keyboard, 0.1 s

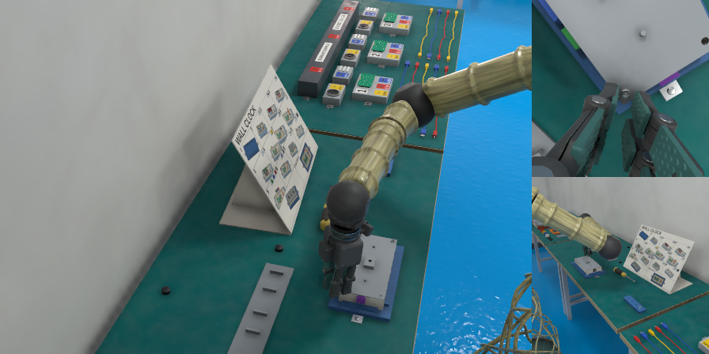R 162 1041 1048, -2 100 0, 37 1 -93, 16. Base. Camera 1105, 0 58 81, 100 0 0

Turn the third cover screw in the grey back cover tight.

> d3 s3 q12
